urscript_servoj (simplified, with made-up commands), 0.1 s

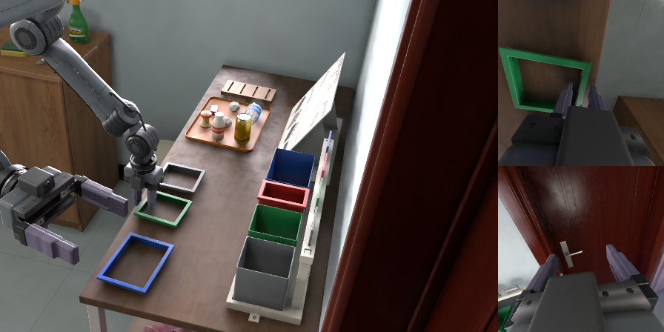R joints -33 19 -12 135 21 -12 6, 438 -246 1286, 100 0 -4, 0 -100 0, 94. L joints -34 -3 12 83 -6 -50 -90, 125 295 797, -1 0 -100, -99 -12 1, 33. Torso joints 719. Base. Camera 815 -651 1797, -30 75 -59, 90 44 9
right: servoj([-0.5839, 0.3372, -0.2171, 2.3485, 0.3664, -0.2119, 0.0991])
right: rq_move(0)
left: servoj([-0.5870, -0.0527, 0.2027, 1.4541, -0.1028, -0.8711, -1.5701])
left: rq_move(166)
set_torso([0.719])
set_base([0.000, 0.000, 0.0000])

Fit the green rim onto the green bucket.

left: servoj([-0.5838, -0.0513, 0.2007, 1.4442, -0.1007, -0.8645, -1.5697])
